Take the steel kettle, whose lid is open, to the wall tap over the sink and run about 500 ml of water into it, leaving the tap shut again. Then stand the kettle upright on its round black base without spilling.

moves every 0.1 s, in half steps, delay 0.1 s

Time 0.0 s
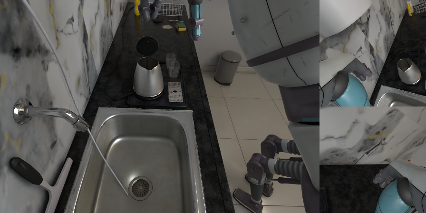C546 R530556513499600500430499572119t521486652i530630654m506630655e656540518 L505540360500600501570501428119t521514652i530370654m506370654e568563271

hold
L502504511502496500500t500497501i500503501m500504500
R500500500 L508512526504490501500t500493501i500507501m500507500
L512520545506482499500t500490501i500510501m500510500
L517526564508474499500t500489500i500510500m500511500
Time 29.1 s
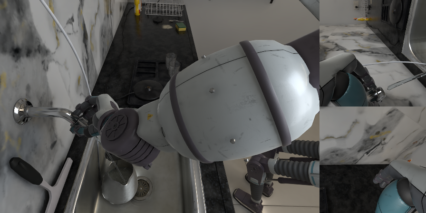C546 R530556513499600500430499572119t521486652i530630654m506630655e656540518 L446599332416553510492505400021t520464653i529421654m505422654e582509296

hold
hold
hold
hold
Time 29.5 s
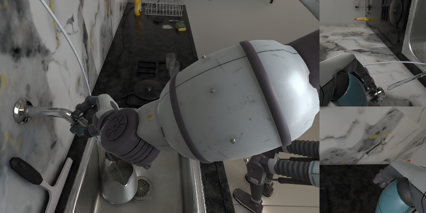C546 R530556513499600500430499572119t521486652i530630654m506630655e656540518 L446599332416553510492505400021t520464653i529421654m505422654e582509296

L502500502500498500500
L502500502498494502500
L502500502496492501500
L502500502494490501500
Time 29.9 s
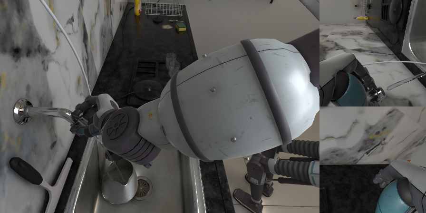C546 R530556513499600500430499572119t521486652i530630654m506630655e656540518 L446599332415553508493504400021t520464653i529421654m505422654e582508296

L501500504492488501500
L499500504492486501500
L499500504492486501500
L501500504492486501500e512498490
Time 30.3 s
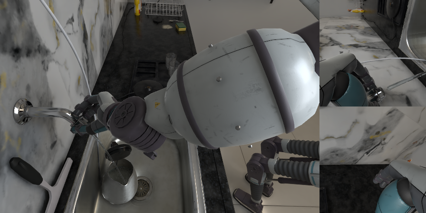C546 R530556513499600500430499572119t521486652i530630654m506630655e656540518 L446599332415553498502498400021t521464653i529422654m505423654e584506298

L501500504490484500500e514506476
L499500504490482500500
L499502504490482500500
L499502504490482500500
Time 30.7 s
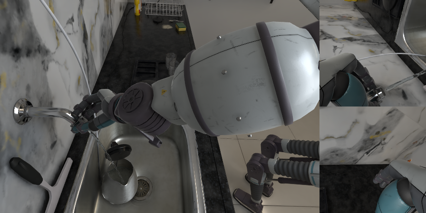C546 R530556513499600500430499572119t521486652i530630654m506630655e656540518 L446599333416552484513491401021t521465653i529422654m505423653e587507294

L499502504490482500500
L499504504490480500500
L499504506488480500500
L499502506488482500500
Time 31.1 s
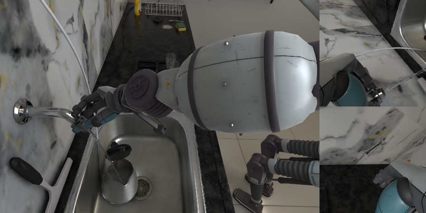C546 R530557513499600500430500572119t521486652i530630654m506630655e656540518 L446599333419550469526483405021t521465653i529422654m505423653e588517282

L499502508488482500500
L499502506490480500500
L499502506490480500500i501522492m501510496e478526498
L499502506490480500500
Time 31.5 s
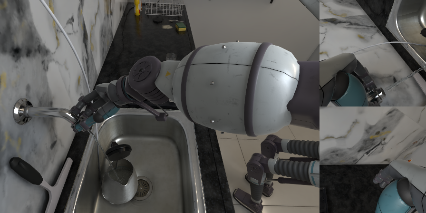C546 R530557513499600500430499572119t521486652i530630654m506630655e656540518 L445599333425547454539475411022t521465653i529423654m505423653e585526277

L499502506487480502500
L499504506487480502500
L499504504488482500500
L499504504488482500500
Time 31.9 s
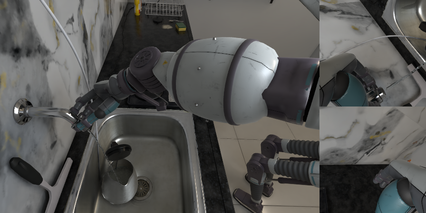C546 R530556513499600500430499572119t521486652i530630654m506630655e656540518 L445599333432542440551468420022t522465653i531422654m506423653e579529279

L499504504488480500500
L499504504488480500500
L499504504488480500500
L499504504490480500500
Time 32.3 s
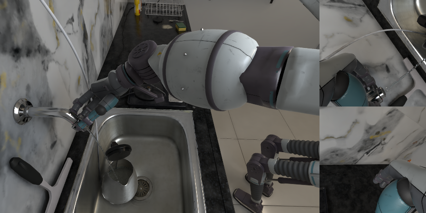C546 R530557513499600500430499572119t521486652i530630654m506630655e656540518 L445599333442535426562461432022t522465653i531422654m506423653e571528287

L499504504490482500500
L500502502490482500500
L500502502490482500500
L500502502490484500500
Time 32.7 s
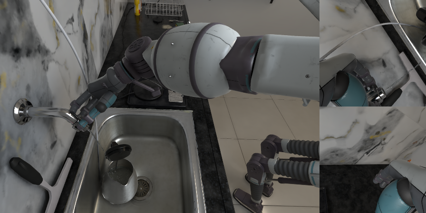C546 R530556513499600500430499572119t521486652i530630654m506630655e656540518 L445599333453530417570456444022t522465653i531422654m506423653e566527295

L500502502492488501500
L500502502492488501500
L500502502492488501500
L500502502494488501500
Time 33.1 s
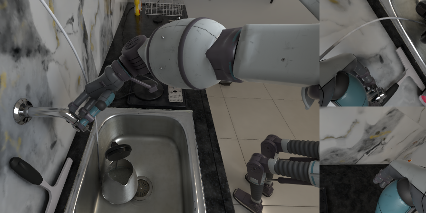C546 R530556513499600500430499572119t521486652i530630654m506630655e656540518 L445599333460524411575453454022t522465653i531422654m506423653e562526302

L500502502494486501500
L500502502492486501500
L500502502492488501500
L500500500494488499500
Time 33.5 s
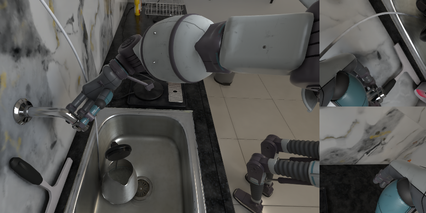C546 R529557513499600500430499572119t521486652i530630654m506630655e656540518 L445599333468519407579451463022t522465653i531422654m506423653e558525308

L500500500496492499500
hold
L502500500
hold
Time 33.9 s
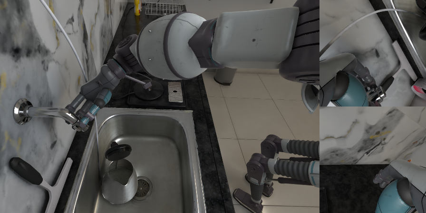C546 R530556513499600500430499572119t521486652i530630654m506630655e656540518 L444600333472517406580450467021t522465653i531422654m506423653e557525310

hold
L500500500500500500500
hold
hold
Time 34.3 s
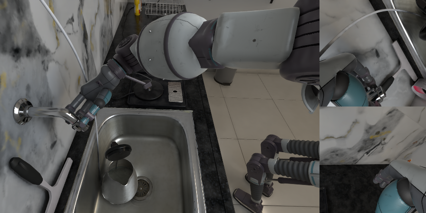C546 R530557513499600500430499572119t521486652i530630654m506630655e656540518 L444600333471518406580450466021t523465653i531422654m506423653e557525310

hold
L500500500500500500500
hold
hold
